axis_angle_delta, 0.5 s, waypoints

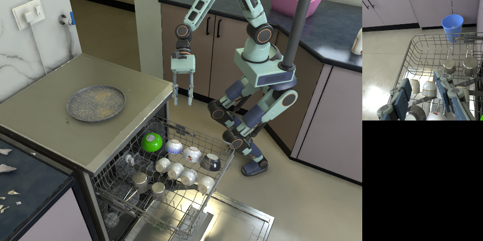R 535 347 760, 22 71 -67, 93 -36 -9, 42. Camera 814 1288 1539, -21 -71 -67, -96 27 1

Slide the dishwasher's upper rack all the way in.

position: -2.4 8.8 -7.9; rotation: -0.65 -0.06 -0.76 11.1; gripper: 1.8
